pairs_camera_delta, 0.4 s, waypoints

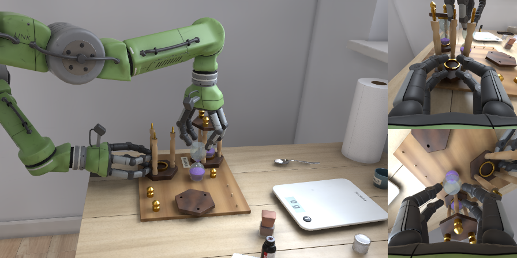R 19 28 903, -4 91 41, -90 -21 38, 36, tips 19 -26 147, 18 26 147, -18 27 147, -18 -27 147. L -126 83 926, 94 8 32, 27 40 -88, 13, tips 18 15 146, 18 -15 146, -18 -15 147, -18 15 147. Base. Camera 506, 4 -91 -41

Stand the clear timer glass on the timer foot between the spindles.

R: position x=+1 y=+2 z=+1 grip=-13 thumb thumb_x=+0 thumb_y=+5 thumb_z=+0 index index_x=+0 index_y=-6 index_z=+0 middle middle_x=+0 middle_y=-8 middle_z=+0 ring ring_x=+0 ring_y=+8 ring_z=+0 | L: position x=-3 y=+7 z=+7 rotation rx=-0.2 ry=-0.6 rz=+0.9 grip=+1 index index_x=+0 index_y=-1 index_z=+1 middle middle_x=+0 middle_y=-2 middle_z=+1 ring ring_x=+0 ring_y=-1 ring_z=+0 | base forward=+0 left=+0 turn_left=+0.0
